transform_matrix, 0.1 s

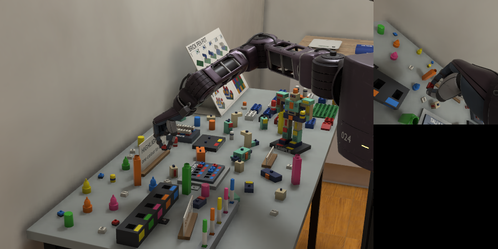R 383 -454 925, 0 0 -100, 65 -76 0, 4, tips 15 26 104, 15 48 105, 6 37 53, -9 35 47, -18 34 43. Base. Camera 939 886 1519, -40 -85 -35, -91 42 1
matrix: 0.759 0.651 0.000 0.383 0.651 -0.759 -0.003 -0.454 -0.002 0.002 -1.000 0.925; gripper: 0.004; thumb: 0.015 0.026 0.104; index: 0.015 0.048 0.105; middle: 0.006 0.037 0.053; ring: -0.009 0.035 0.047; little: -0.018 0.034 0.043
base: 0.000 0.000 0.000

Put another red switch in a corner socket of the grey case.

matrix: 0.742 0.671 0.001 0.340 0.671 -0.742 0.000 -0.468 0.001 0.001 -1.000 0.912; gripper: 0.000; thumb: 0.016 0.041 0.099; index: 0.016 0.034 0.099; little: -0.018 0.035 0.043
